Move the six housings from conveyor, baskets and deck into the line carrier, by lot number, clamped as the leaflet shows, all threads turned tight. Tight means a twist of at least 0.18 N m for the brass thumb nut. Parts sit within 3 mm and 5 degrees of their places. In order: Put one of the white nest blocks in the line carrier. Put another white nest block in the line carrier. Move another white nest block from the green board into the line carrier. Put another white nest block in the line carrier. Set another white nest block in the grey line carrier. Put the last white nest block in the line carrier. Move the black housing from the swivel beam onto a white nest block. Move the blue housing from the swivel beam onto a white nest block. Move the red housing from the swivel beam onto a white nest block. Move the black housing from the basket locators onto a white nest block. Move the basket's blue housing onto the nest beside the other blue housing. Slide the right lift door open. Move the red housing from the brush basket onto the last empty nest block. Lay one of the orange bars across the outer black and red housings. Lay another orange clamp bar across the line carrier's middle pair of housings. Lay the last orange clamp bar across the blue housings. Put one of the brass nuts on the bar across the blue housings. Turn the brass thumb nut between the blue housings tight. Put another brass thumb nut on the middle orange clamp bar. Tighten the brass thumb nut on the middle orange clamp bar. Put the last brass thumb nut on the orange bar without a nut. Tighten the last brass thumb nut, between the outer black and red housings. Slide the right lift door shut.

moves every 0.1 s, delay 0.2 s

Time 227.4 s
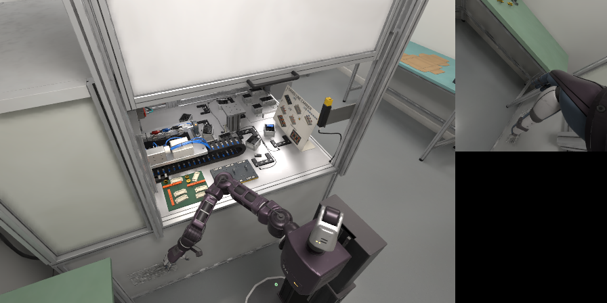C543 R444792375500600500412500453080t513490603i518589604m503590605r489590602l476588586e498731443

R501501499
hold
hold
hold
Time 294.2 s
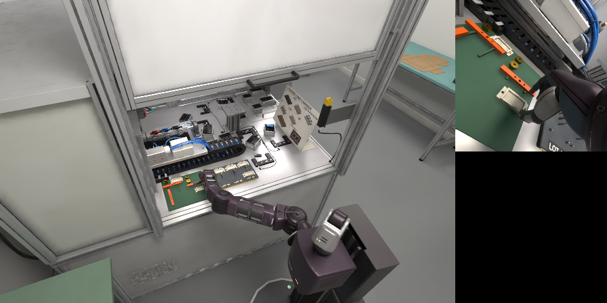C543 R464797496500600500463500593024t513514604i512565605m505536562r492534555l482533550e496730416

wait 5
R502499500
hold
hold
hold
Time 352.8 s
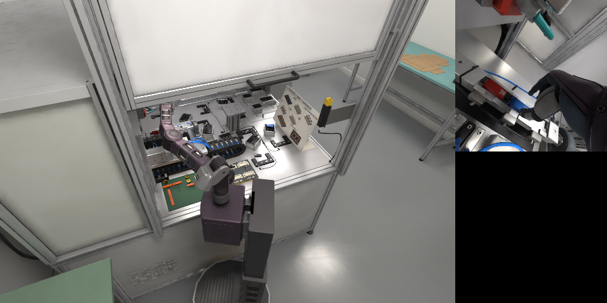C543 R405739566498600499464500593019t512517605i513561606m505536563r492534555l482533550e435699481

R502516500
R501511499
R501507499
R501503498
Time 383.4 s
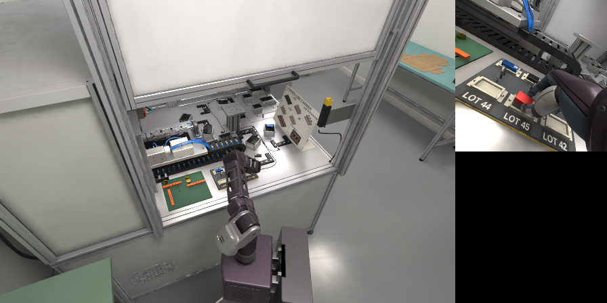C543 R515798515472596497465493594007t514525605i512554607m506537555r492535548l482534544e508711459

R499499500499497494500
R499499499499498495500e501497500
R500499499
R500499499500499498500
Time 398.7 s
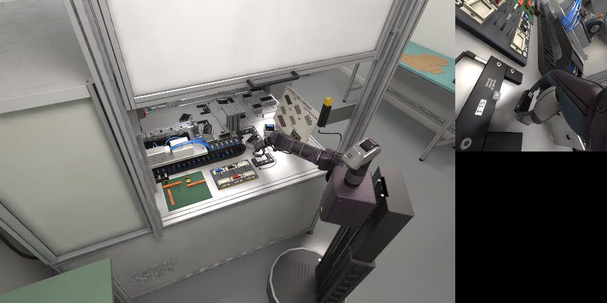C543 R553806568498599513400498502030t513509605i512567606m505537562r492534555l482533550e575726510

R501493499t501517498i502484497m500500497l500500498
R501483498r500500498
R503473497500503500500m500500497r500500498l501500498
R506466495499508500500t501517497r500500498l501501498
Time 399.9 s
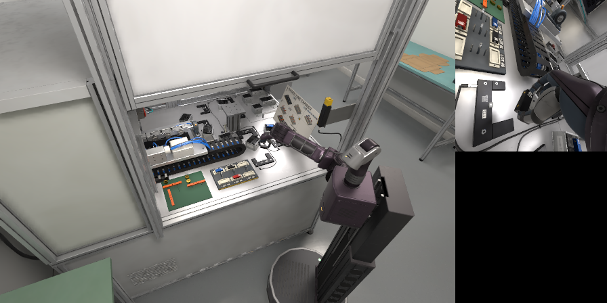C543 R562781564501600507407498537028t513511604i514566606m505537554r492534549l482534544e569703501

R521476494498519500500
R522478494499519500500t502517498i500484497r499501499
R523479495499519501500
R523480495499519501500
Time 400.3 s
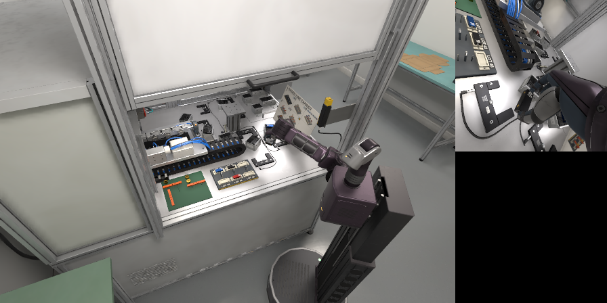C543 R570769562502600503422500563028t513511604i514566606m505538553r492535547l482535543e568691494

R524479495499519500500
R524479495499518500500e505481491
R523480495499518500500e506481492
R524479495499519501500
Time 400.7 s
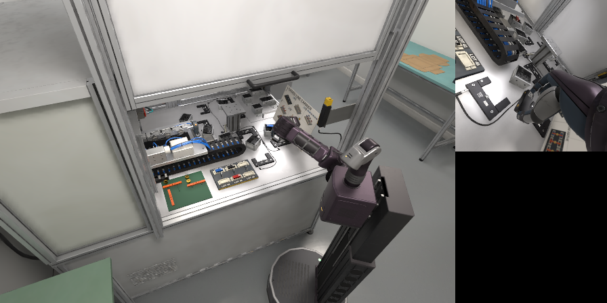C543 R580761560501600501442500581028t514511605i512566605m505538553r491535547l482535543e569684490

R524478493499519501500
R525476490500519501500
R525476488500518500500t500517497i503484497r500501500
R525476487500518500500
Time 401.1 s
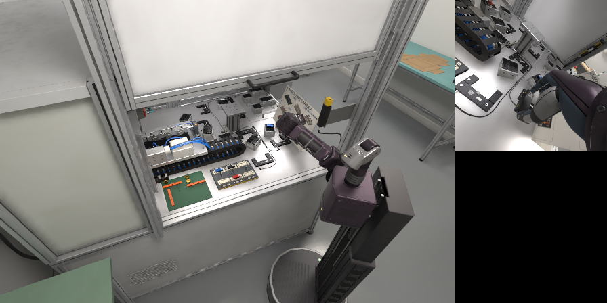C543 R589753558500600500465500594028t514511605i512566605m505538553r491535547l482535543e571676486

R522479489501516501500
R517483491501512501500
R511489494500507500500
hold
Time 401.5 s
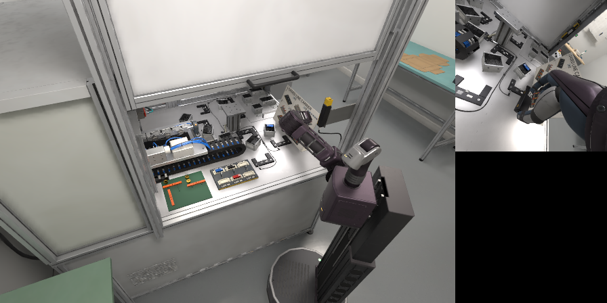C543 R598744553498600501488499599028t513511605i513566605m505538553r491536547l482535543e572671480

hold
hold
hold
hold
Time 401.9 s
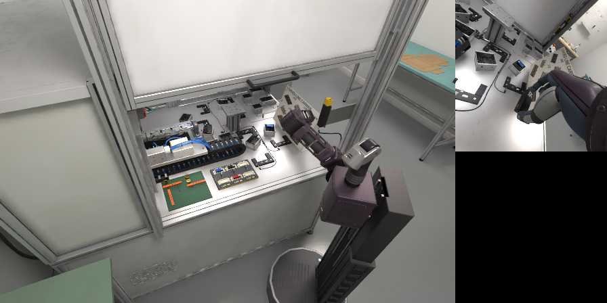C543 R600742553499600501492499600028t513511605i513566605m505538553r491536547l482535543e573670479

hold
B504501503
B514504511
B527509522
B540514532
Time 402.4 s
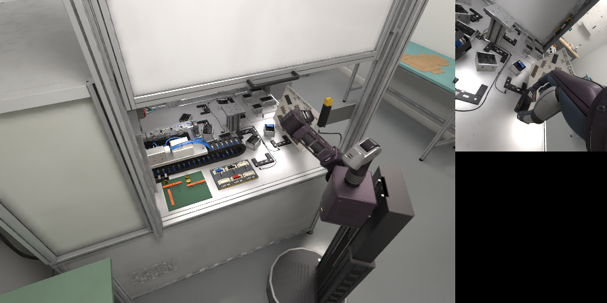C543 R597742552498600501491499600028t513511605i513566605m505538553r491536547l482535543e569670478

B549517539
B554519543
B553519542
B549517539
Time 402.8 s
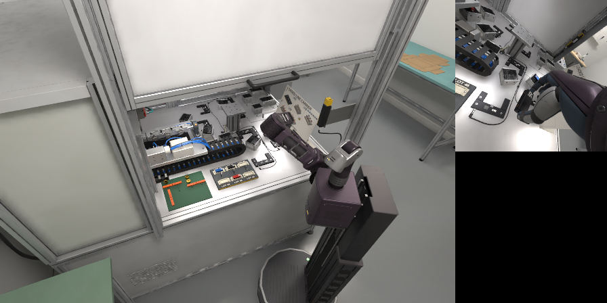C543 R564742546499600501481499598028t513511605i513566605m505538553r491536547l482535543e549670471

B540513532
B528509523
B514505512
hold
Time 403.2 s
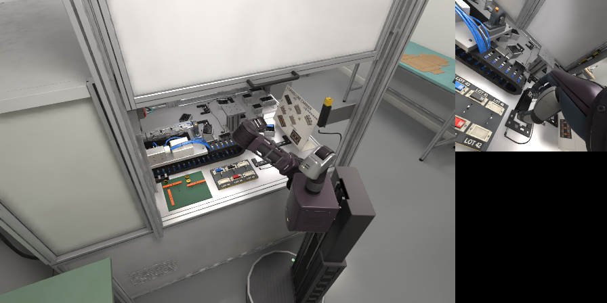C543 R527742534499600501470499595028t513511605i513566605m505538553r491536547l482535543e517670457

hold
R502499499
hold
hold
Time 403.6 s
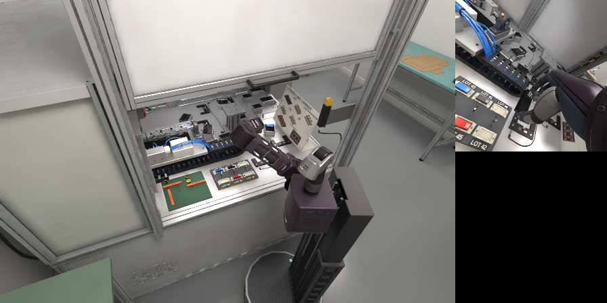C543 R528742534498600500470499595028t513511605i513566605m505538553r491536547l482535543e517670456

hold
hold
hold
hold
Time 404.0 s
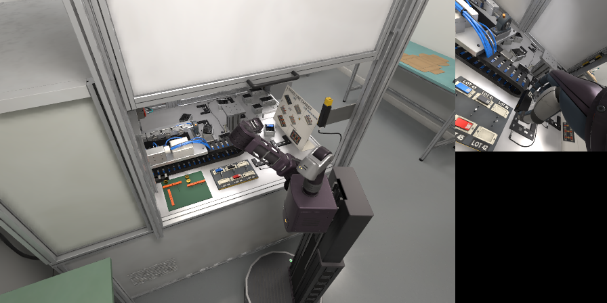C543 R526742534499600500470499595028t513511605i513566605m505538553r491536547l482535543e516670456

hold
R501503498500504500500
R502508497500508499500
R503513495500513499500e496504496
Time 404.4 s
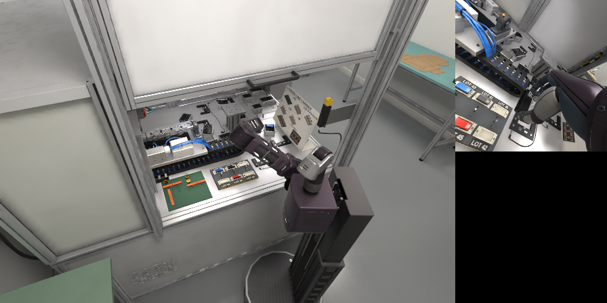C543 R527742534499600500470499595028t513511605i513566605m505538553r491536547l482535543e516670456

R503516494500516499500e500499498
R504517494499518499500e503496501
R504519494499519498500e505495504
R504519494499520498500
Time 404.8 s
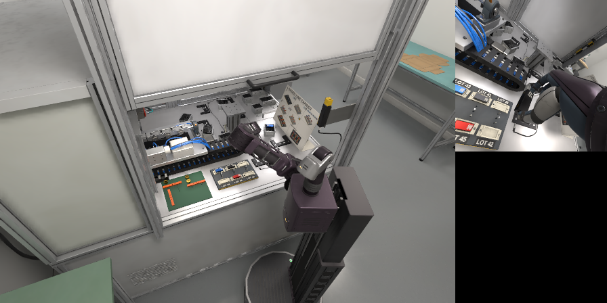C543 R528749532500600500492500600028t513511605i513566605m505538553r491536547l482535543e515671454

R504519494499519498500
R503519494499519499500
R503519494500519499500e481528493
R503519494500520498500e476540488
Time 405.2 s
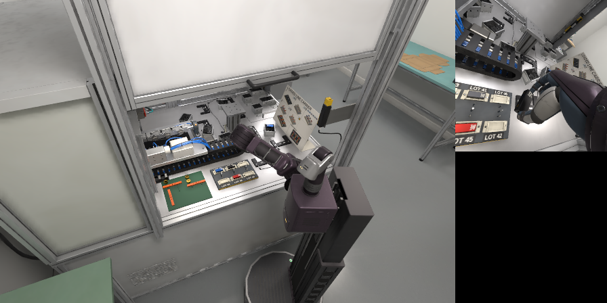C543 R529756530502600498515502599028t513511605i513566605m505538553r491536547l482535543e516671456

R504519494499520498500e477544488
R505520494499520499500e481542491
R505520494499520499500e485538493
R504519494499520498500e489533496
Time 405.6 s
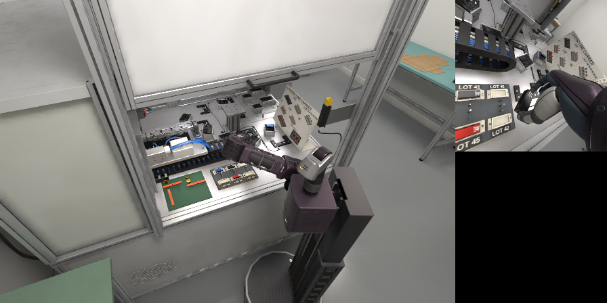C543 R530765528504600496545502589028t513511605i513566605m505538553r491536547l482535543e506689451

R505519494500520498500e492530499
R505519494500520499500e495524504
R504519494499520499500e496521506
R504519494499520499500e497518508
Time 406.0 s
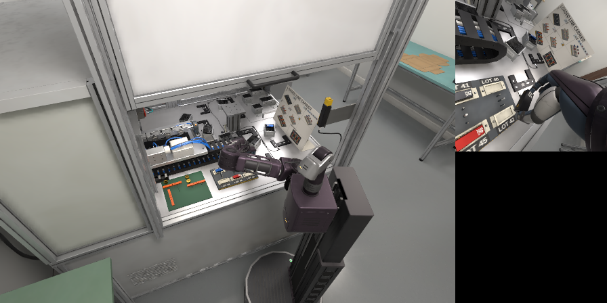C543 R532772526505600494565501576028t513511605i513566605m505538553r491536547l482535543e503698450

R505519494499519499500e498516510
R505520494499519499500e499515512
R504520495500519498500e499518511
R503526495500516499500e500521513
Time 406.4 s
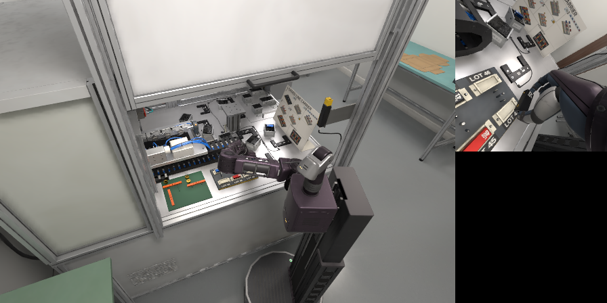C543 R533780524505600491583501556028t513511604i513566605m505538553r491536547l482535543e502706453

R503532495499513499500
R503530497499508500500
R501523499
R501514499
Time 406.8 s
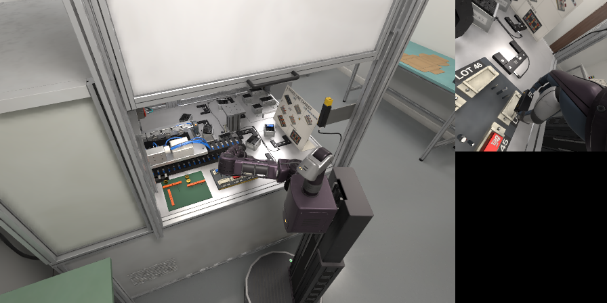C543 R535793522505599489593499536028t513511605i513566605m505538553r491536547l482535543e502717458

R501506499
R501502499
hold
hold
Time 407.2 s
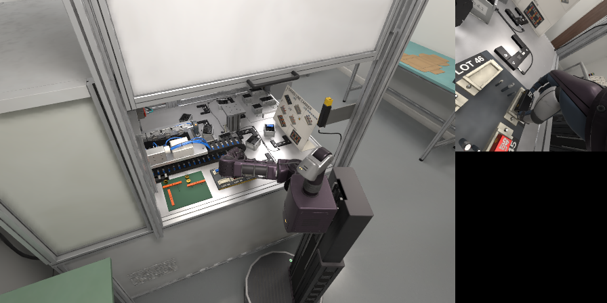C543 R535797522504599489593500536028t513511605i513566605m505538553r491536547l482535543e502720459

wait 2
R500500499
R500501498500500499500
R501502498499500498500
R501502499
R500502500
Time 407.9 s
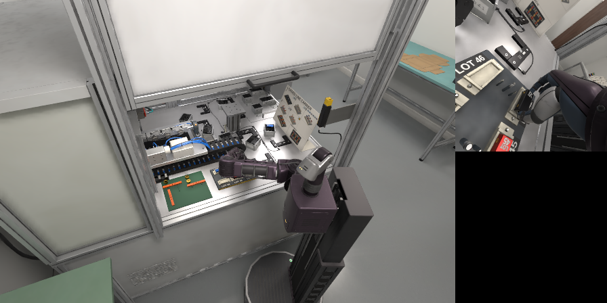C543 R534798522505599489593499536028t513511605i513566605m505538553r491536547l482535543e502722459

R500502499
R501502499
R501502499
R501503499
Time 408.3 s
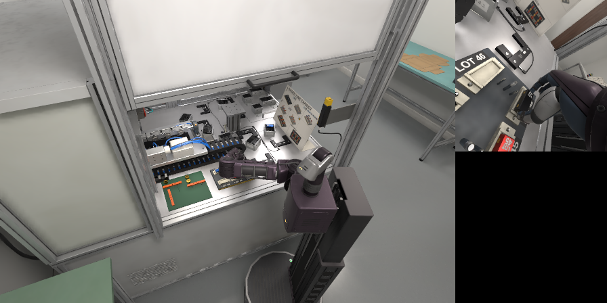C543 R534799522506599488593499536028t513511604i513566605m505538553r491536547l482535543e502723459

R501502499
R501501499
hold
hold
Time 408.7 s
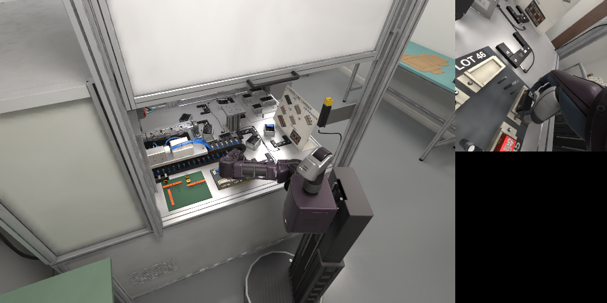C543 R535800522506599488593499536026t513512604i513565605m505538553r491536547l482535543e502723459

hold
Rt500508499i500492499
Rt501500500i500499500
Rt500498500i500502500
Rt500496500i500504500
Rt500494500i500506500m500499502r500500501l500500501
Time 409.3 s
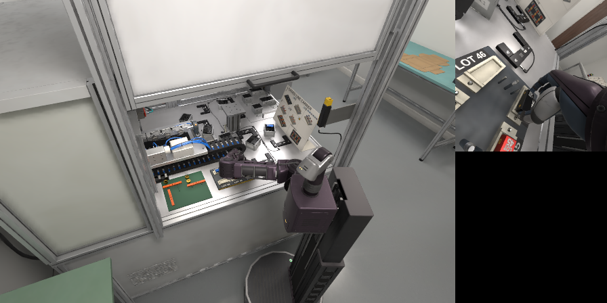C543 R535800522506599488593499536029t513511604i513567605m505538553r491536547l482535543e502723459

Rt500494500i500506500m500499506r500500503l500499503
Rt500497500i500503500m500498506r500498505l500499502
Rm500499506r500499503l500499504
R501494499m500500504r500498505
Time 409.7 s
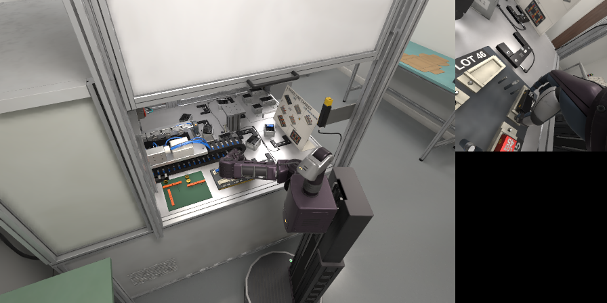C543 R535800522506599488593499536036t513505604i513573605m505536556r491536549l482534545e502723459

R500485499m500501503e499487498
R499473501501498501500e499480498
R498463503502495501500r500500502l501500501
R497462507503492501500m500500501
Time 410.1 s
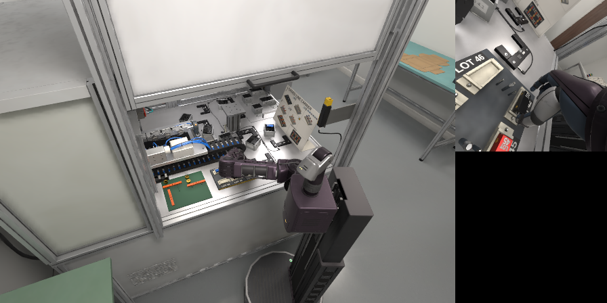C543 R534796522506599488593499536037t513505604i513573605m505536561r491534554l481534548e502721459

R494467513504487502500e500476495
R491473517504484503500l500500501e502475500
R491478517505483503500e502479500
R492478515504483503500e503477500
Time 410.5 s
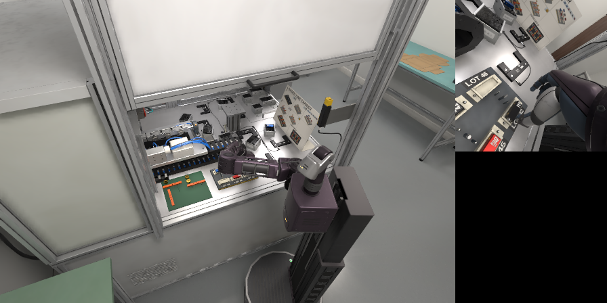C543 R532783527504600493587499549037t513505604i513573605m505536562r491534556l482533549e501711456

R492475511503483504500l500499501e506468503
R494470505499483506500e511456506
R497465497495485507500e516447505
R499463491493485507500e521445504
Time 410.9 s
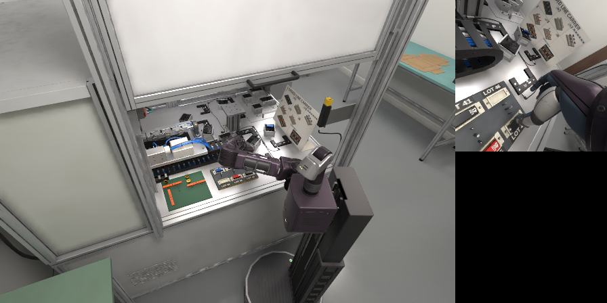C543 R528773533500600498573501568037t513505604i513573605m505536562r491534556l482533550e503701457

R500464488493485506500e525447502
R500470491495485504500
R500479495498485502500
R500486498500486501500
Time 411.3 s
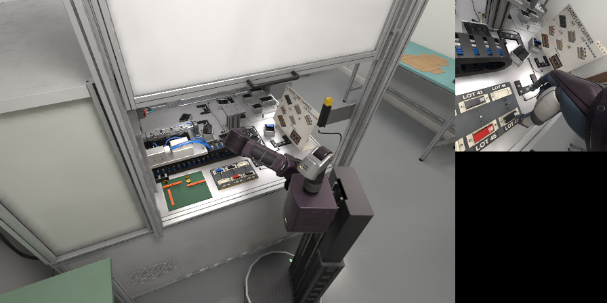C543 R527759529492599488557514581037t513505604i513573605m505536562r491534556l482533550e511679458

R500492500501489501500
R500495500501493500500
hold
hold
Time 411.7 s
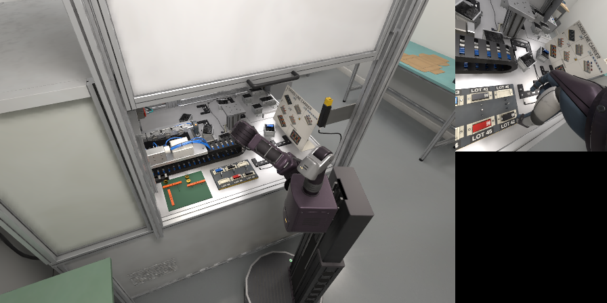C543 R527754529493599487541515590037t513505604i513573605m505536562r491534556l482533550e518668458

hold
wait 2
R502500499
R504500498498499499500e499501501
R507500496497497498500e497504500
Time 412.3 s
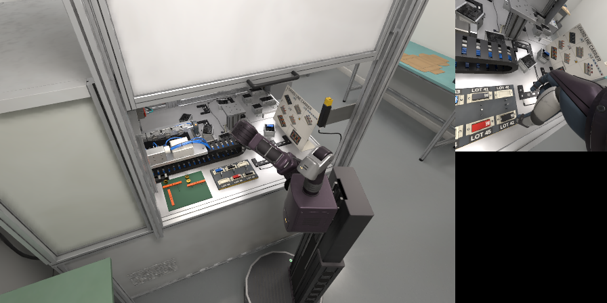C543 R527754529494599487540514591037t513505604i513573605m505536562r491534556l482533550e519668458

R509500495495495498500e494507498
R510499494495492499500e493510498
R509498495495490500500e491512497
R506496496496487501500e490513497
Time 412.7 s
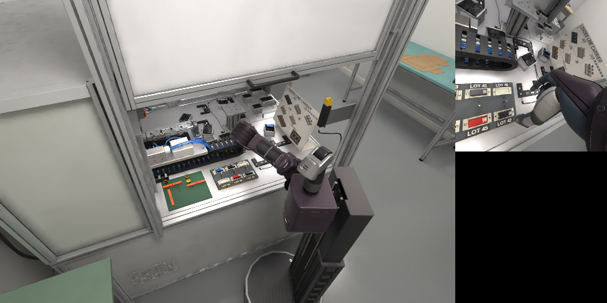C543 R529754528496598483537517591037t513505604i513573605m505536562r491534556l482533550e518669458

R502493499498483503500e489515497
R498490502501480504500e490515497
R495487505505478504500e490515496
R493484507509477504500e491514496
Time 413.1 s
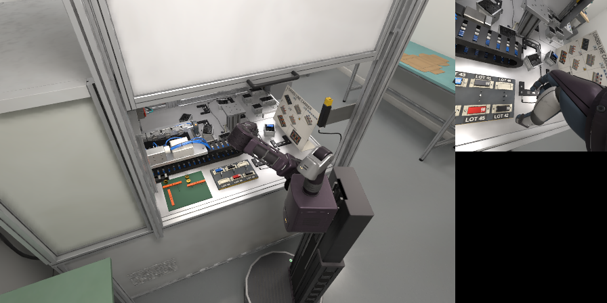C543 R532752527498597477516523596037t513505604i513573605m505536562r491534556l482533550e513676456

R492483509511478504500e492514497
R492483509512480503500e494512498
R493485508512483501500e495510498
R495488506510487500500e496507498
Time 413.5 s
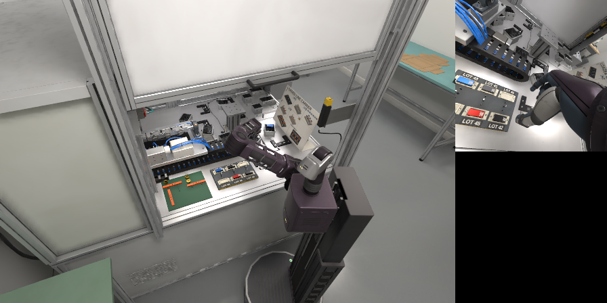C543 R529746531499599489485511598037t513505604i513573605m505536562r491534556l482533550e509681455

R498492503506493500500e498504500
hold
hold
hold
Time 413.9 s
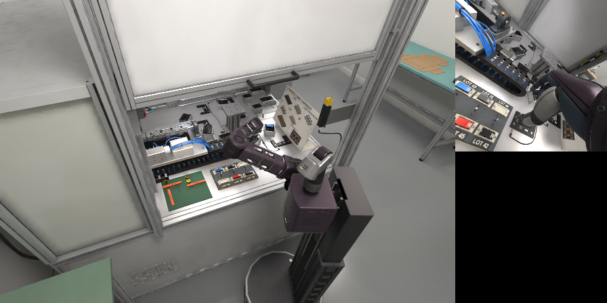C543 R527742534499600500470500595037t513505604i513573605m505536562r491534556l482533550e508683454

hold
hold
B497498501
B489492504
B479485507
